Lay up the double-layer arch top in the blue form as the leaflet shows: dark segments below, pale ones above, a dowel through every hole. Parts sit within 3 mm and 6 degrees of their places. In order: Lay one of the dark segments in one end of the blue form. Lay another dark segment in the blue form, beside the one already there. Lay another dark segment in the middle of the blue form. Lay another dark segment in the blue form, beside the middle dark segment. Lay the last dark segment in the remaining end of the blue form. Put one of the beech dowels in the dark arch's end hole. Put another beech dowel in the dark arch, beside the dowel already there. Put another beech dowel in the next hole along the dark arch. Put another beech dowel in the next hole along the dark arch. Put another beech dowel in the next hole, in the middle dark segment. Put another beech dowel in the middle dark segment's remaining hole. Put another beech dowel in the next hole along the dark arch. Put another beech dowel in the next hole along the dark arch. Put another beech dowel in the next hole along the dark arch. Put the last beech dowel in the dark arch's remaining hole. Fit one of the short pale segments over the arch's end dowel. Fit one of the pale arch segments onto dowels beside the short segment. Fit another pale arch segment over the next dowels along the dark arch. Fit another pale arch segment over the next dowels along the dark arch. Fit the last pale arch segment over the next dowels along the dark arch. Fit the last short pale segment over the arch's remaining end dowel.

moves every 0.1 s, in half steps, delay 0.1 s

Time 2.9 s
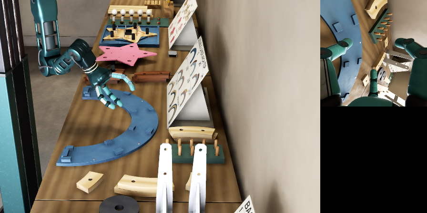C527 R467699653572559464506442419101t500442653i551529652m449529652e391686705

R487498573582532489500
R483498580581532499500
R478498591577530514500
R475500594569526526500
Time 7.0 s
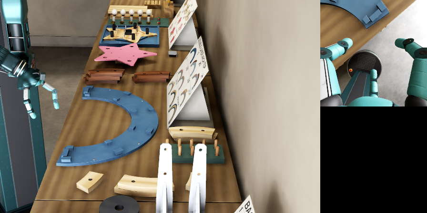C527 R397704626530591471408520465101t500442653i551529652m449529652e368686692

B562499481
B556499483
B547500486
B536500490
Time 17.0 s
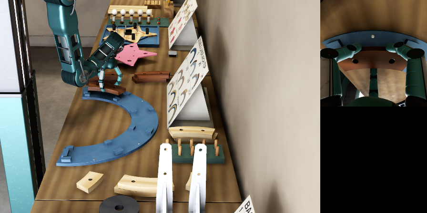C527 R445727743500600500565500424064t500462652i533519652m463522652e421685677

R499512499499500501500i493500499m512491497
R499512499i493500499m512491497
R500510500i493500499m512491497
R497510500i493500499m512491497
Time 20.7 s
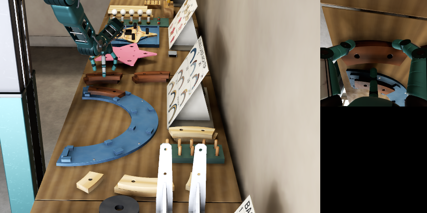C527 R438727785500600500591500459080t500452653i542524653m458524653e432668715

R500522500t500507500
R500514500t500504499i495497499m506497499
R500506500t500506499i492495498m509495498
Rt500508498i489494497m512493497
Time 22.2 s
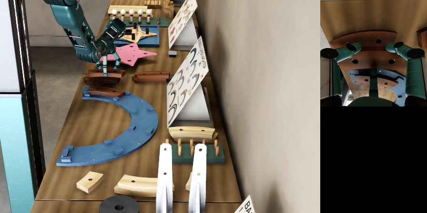C527 R446722771500600501579500438064t500461652i533519652m463522652e432675704

R566498397500544500500i493498499
R565500399500544500500i493498498
R563502397499544499500i492498498m512492497
R563502397499542499500i492498498m512492497
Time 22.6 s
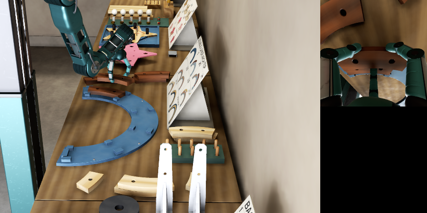C527 R458721753500600501559501419063t500461652i533519652m463522652e430682687

R565502396497542500500i493499499m512492497
R565500399497542500500i493499499m512492497
R562500405499542499500i493499499m512492497
R558502409499540499500i492499499m512492497
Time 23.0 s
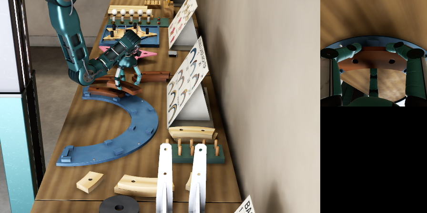C527 R472722729500600501528501404064t500461652i533519652m463522652e427685676

R550504421499534499500i492499499m512492497
R542508435499528499500i492500499m512492497
R527520460499520499500i492500498m512492497
R515526481499512499500i493500498
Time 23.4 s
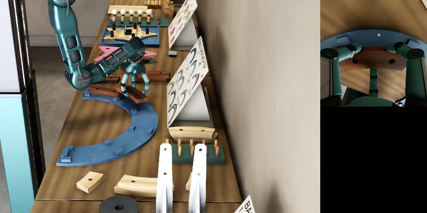C527 R479723718500600501511501401064t500461652i533519652m463522652e425685671

R505520494t500504499i493500498m512492496
Ri493500499m512492497
Ri493500499m512492497
Ri493500499m512492497
R499500499i493500499m512492497
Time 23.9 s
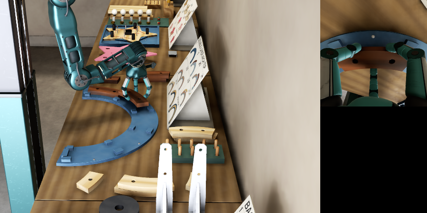C527 R480726717501600500510500400064t500461652i533519652m463522652e424685671

R499504499499500501500i493501499m512492497
R500508497497500503500i493501499m512492497
R500512500i493501499m512492497
R500512500i493501499m512492497
R499512501i493501499m512492497
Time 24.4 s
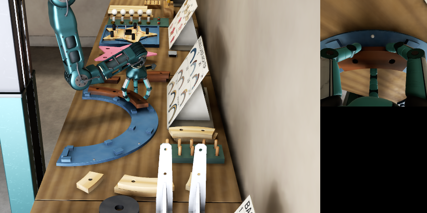C527 R480728717500600499509499400064t500461652i533519652m463522652e424685671

R499510501i493501499m512492497
R499510501i493501499m512492497
R499510501i493501499m512492497
R500512500i493501499m512492497
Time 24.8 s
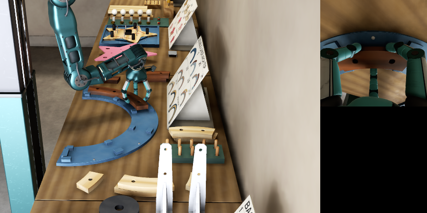C527 R480730717500600499510499400064t500461652i533519652m463522652e424685671

R500510500i493501499m512492497
Ri493501499m512492497
Ri493501499m512492497
Ri493501499m512492497
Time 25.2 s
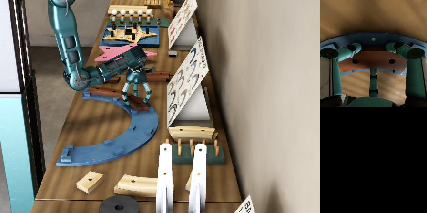C527 R480732717500600499510499400066t500460652i534520652m461522653e424685670

Ri494500499m511492497
Rt500502500i497501500m505496499
R500502500t500499500i501500500m500500501
Rm499500500
Rt500498500i502501500m499501500
R499498499t500498500i502501500m499501500
R499494499t500496500i503502500m498501500
R500480500t500489500i509505500m493504500
R500462500t500484501i512507501m490506500
R489452517500492500500t500489501m493504500
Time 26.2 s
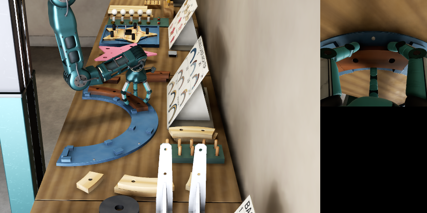C527 R479728717500600499510499400083t500450652i542524652m456526653e424685671

R470456543500478500500
R453472571500466500500
R441488592501460501500
R433498601500456503500
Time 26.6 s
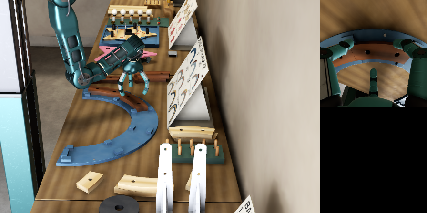C527 R471722730500600499530499405094t500445653i548527653m452528653e427685675

R431500606501456501500
R430500604501456501500
R431500603501456501500
R431500606501454501500
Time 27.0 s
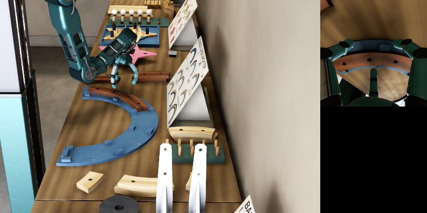C527 R457722751500600499558499419094t500445653i548528653m452528653e430682687

R431500606503454500500
R433498604503456500500
R434498600501458501500
R442502588503462503500
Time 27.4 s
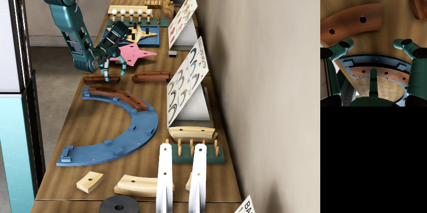C527 R444722770501600499579499438094t500445653i548528653m452528653e431675704

R450508574503468503500
R465518552503476500500
R481526529503484500500
R493524510501492501500
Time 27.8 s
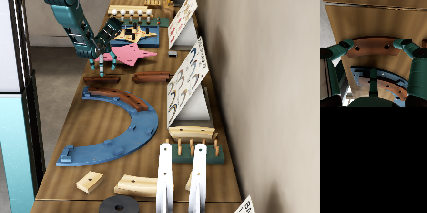C527 R435725785501600500590499457094t500445653i548528653m452528653e430669714

R499512501501496501500
hold
hold
R501516499t500503500i498499500m503498500
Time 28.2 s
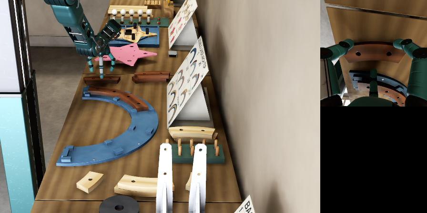C527 R435727785500600500591500459094t500445653i548528653m452528653e430669715

R501532499t500509500i493496500m508496500
R501536499t500512500i490494500m510494500
R501530499t500512500i490494500m510494500
R500522500t500511500i490494500m510494500
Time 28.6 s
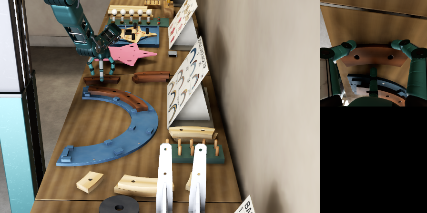C527 R435733785500600500591500459073t500456653i539523653m461523653e430669715

R500514500t500504499i495497499m505497499
R500506500t500506498i492496498m509495498
Rt500507498i491495497m513493497
R500502500
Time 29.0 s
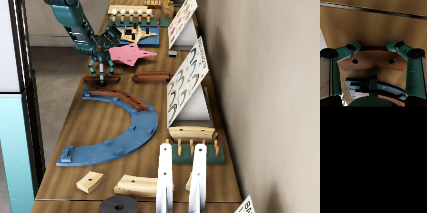C527 R435735785500600500591500459065t500460652i534520652m463521652e430668715

Rm512493497
hold
Ri493496498
R501498499i493497498m511493497
R501480496500504500500
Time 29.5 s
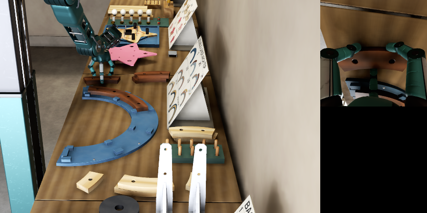C527 R435735785500600500591500459064t500461652i534520652m463521652e431668715

R505458491500512500500
R517444470500524500500
R532444440500534500500i493498499m512492497
R545458411500542500500i493498499
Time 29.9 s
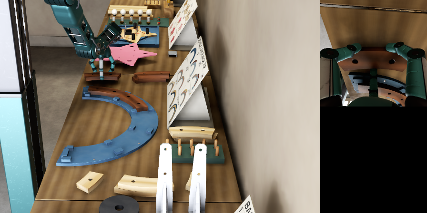C527 R438725779500600500584500446064t500461652i533519651m463522652e430674707

R555474395500546500500i493498499
R559490388499548499500i493498499
R560498386499548499500i493498499
R560502386497546500500i493499499m512492497
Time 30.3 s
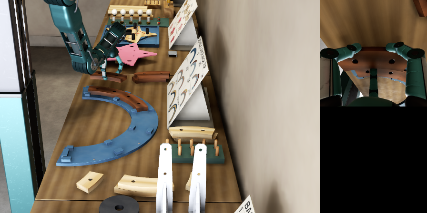C527 R448722759500600501565501424064t500461652i533519652m463522652e428682688

R561502385497548500500i493499499m512492497
R560500386499548499500i493499498m512492497
R560500386499548499500i492499499m512492497
R561500388499548499500i493499499m512492497
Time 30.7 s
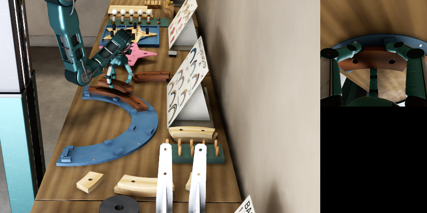C527 R460722736500600501536501407064t500461652i533519652m463522652e422685673

R563502386499548499500i493499499m512492497
R561502388499548499500i493500499m512492497
R561502388497548500500i493500499m512492497
R561500385497548500500i493500499m512492497
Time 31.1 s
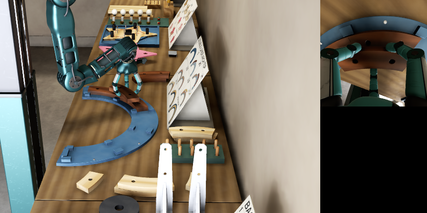C527 R473722713500600501502501400064t500461652i533519652m463522652e417686667

R561500385499548499500i493500499m512492497
R560500389499546499500i493500499m512492497
R557502395499544499500i493500499m512492497
R551504408497540500500i493500499m512492497
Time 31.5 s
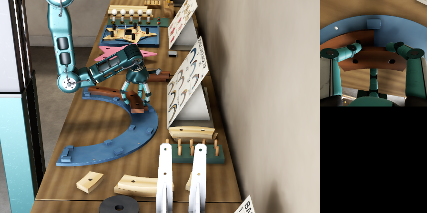C527 R486722687500600502466502406064t500461652i534519652m463522652e418686666

R541510424497532500500t500505499i493500499m512492497
R528520450497524500500i493501499m512492497
R515526473499514499500i493501499m512492497
R505520489499506499500i493501499m512492497
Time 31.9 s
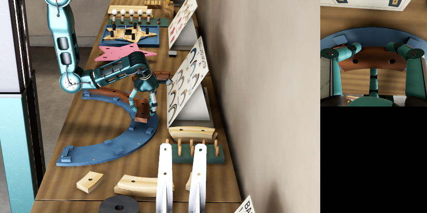C527 R492724676500600501450501413064t500461652i534519652m463522652e420686665

R501508496499502499500i493501499m512492497
Ri493501499m512492497
Ri493501499m512492497
R501500501t499504499i493502499m512491497
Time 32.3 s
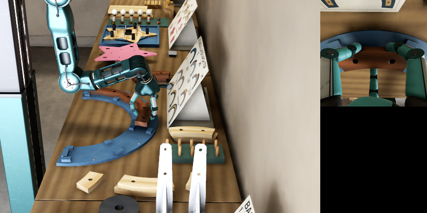C527 R492726675501600500448501414064t500461652i534519652m463522652e419686665

R500504503i493502499m512491497
R500508503499500501500i493502499m512491497
R499512501i493502499m512491497
R499512501i493502499m512491497
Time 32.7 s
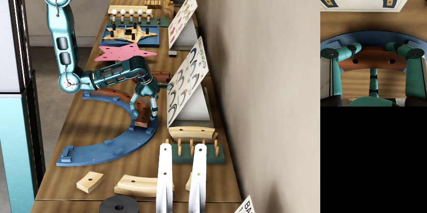C527 R492728676500600500448500414064t500461652i534519652m463522652e419686665

R499512501i493502499m512491497
R501510501i493502499m512491497
R501510501i493502499m512491497
R499510501i493502499m512491497
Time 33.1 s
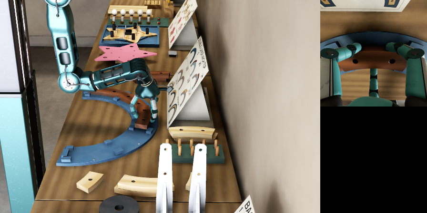C527 R492730676500600500448500414064t500461652i534519652m463521652e419686665

R499512501i493502499m512491497
Ri493502499m512491497
Ri493502499m512491497
R500500500i493502499m512491497
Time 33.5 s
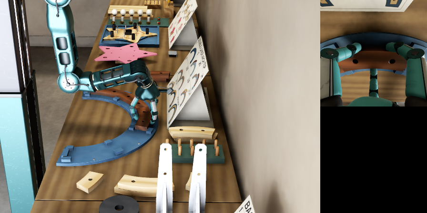C527 R492732676500600500448500414067t500460652i535520652m461522652e418686665

Ri493502499m512491497
Ri494501499m510492497
R500502500t500502500i497501500m504497499
Rt500499500i501500500m499500500
Ri501501500
Rt500498500i502501500m499501500
R500498500t500497500i502501500m498501500
R500492500t500494500i505503500m496502500
R500474500t500488500i511506500m492505500
R500454500t500485500i514508500m488507500
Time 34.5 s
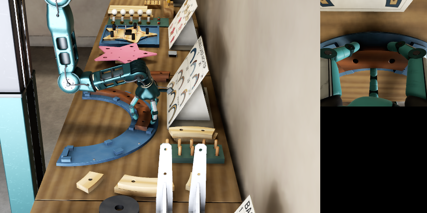C527 R492729676500600500448500414082t500451652i541524652m456525652e419686665

R502430510500494500500t500487500i512507500
R501412523500488500500i507504500m495503500
R503410552500482500500
R506422585501480501500
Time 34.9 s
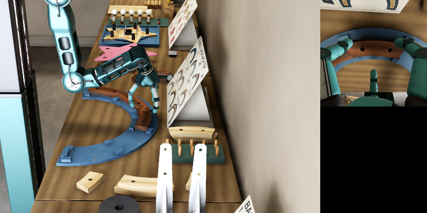C527 R493714681501600500455500411101t500441652i550529652m449530652e425685666

R505444612500478503500
R504466624501478501500
R506484631500478500500
R506496631500480500500
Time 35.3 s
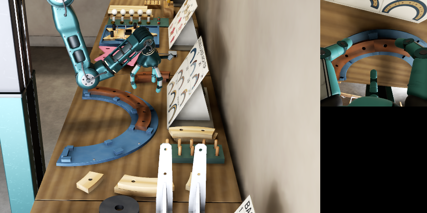C527 R494705709500600499471499404101t500441652i551529652m449530652e435683672

R506500631503480500500
R506500631503478500500
R507500630503478500500
R507500630503480500500
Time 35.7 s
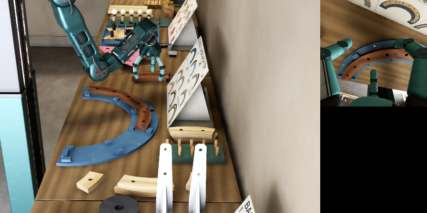C527 R495705732500600499484499401101t500441652i551529652m449530652e444679684

R507500633503480500500
R507502630501478499500
R507502627501478499500
R507500624503480500500
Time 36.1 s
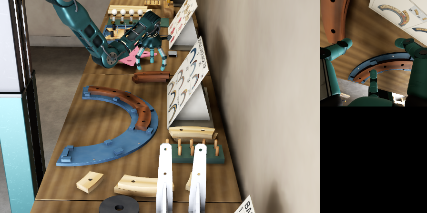C527 R496705760500600499499499400101t500441652i551529652m449530652e451670700

R506500610503482500500
R507504595503484500500
R507512569501488499500
R503520547503492497500
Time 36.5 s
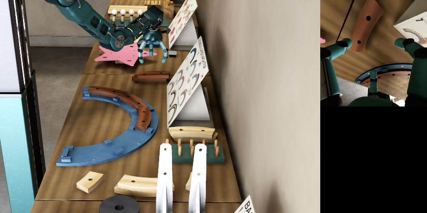C527 R497706780499600499511499401101t500441652i551529652m449530652e456658714

R504518523
R502508507503498500500
hold
hold
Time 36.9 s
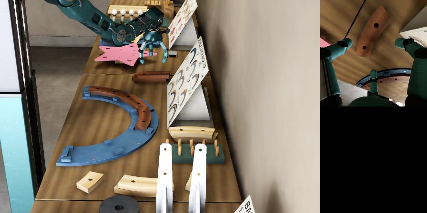C527 R497708783500600500513500401101t500441652i551529652m449530652e457656715

hold
hold
R500504500
R500516500e500514500
R500532500e500532500
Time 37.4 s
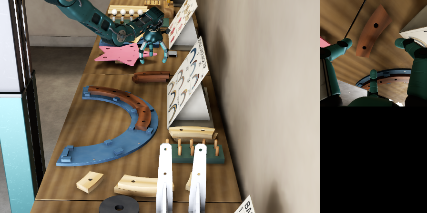C527 R498708783500600500513500401101t500441652i551529652m449530652e457657715

R500546500e500546500
R500550500e500548500
R500548500e500546500
R500538500e500544500
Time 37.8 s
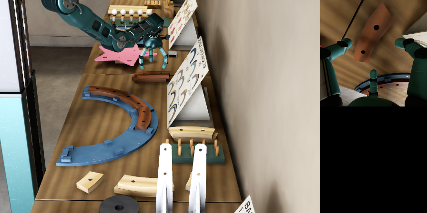C527 R497719783500600500513500401101t500441652i551529652m449530652e457666715

R501522499e500530500
R501506499
hold
hold
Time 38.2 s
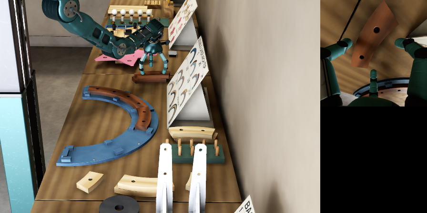C527 R498722783500600500513500401101t500441652i551529652m449530652e457670715

hold
R499502501t500502500i499500500m501500500
R502506507500498500500
R503512511500496500500t500505500i495497500m505497500
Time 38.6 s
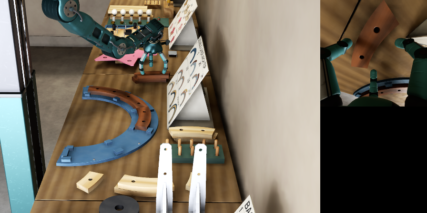C527 R498723783500600500514500401099t500443652i550529652m449529652e457669716

R502518510500496500500t500502500i498499500m502499500
R500524503i498499500m502499500
R500526500t500505500i493496500m507496500
R500526500t500501500i498499500m503499500
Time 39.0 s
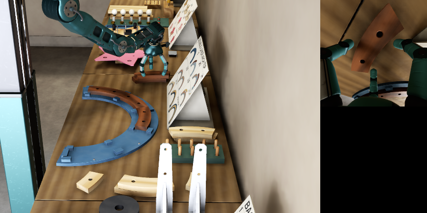C527 R498727784500600500515500401093t500445652i547527652m453527652e458668717

R500520500t500506500i493496500m507496500
R500514500t500499500i502501500m498501500
hold
Ri504502500
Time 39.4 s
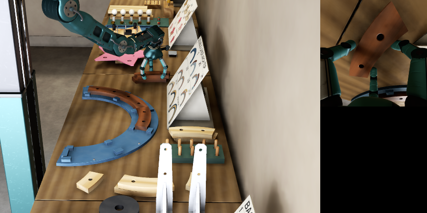C527 R498730784500600500515500401087t500448652i544526653m455526652e458668717

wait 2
Rt500503500i497499500m503499500
Rt500509500i492496500m508496500
Rt500512500i490494500m510494500
Rt500512500i490494500m510494500
